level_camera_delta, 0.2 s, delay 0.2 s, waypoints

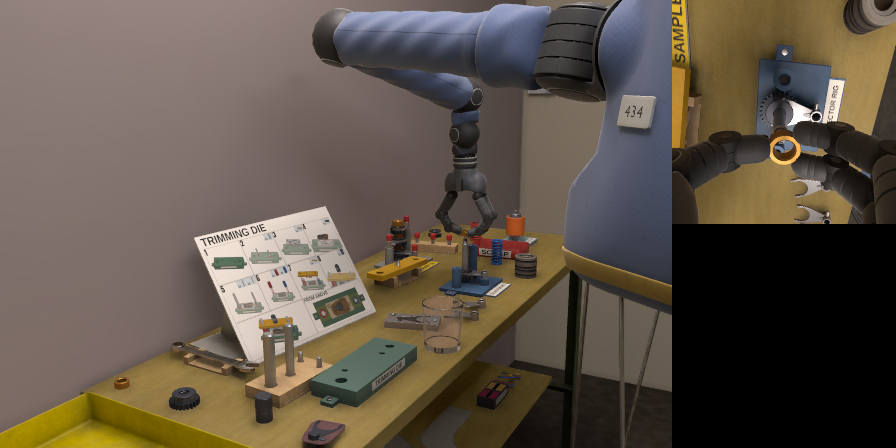R 330 434 1784, 3 100 -2, 86 -4 -51, 17, tips 0 -22 158, 15 17 160, -15 18 160. Base. Camera 573, -1 22 98, 100 3 0

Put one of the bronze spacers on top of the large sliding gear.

R497505501500500498485t500506498i500494497m500491495 B500500500
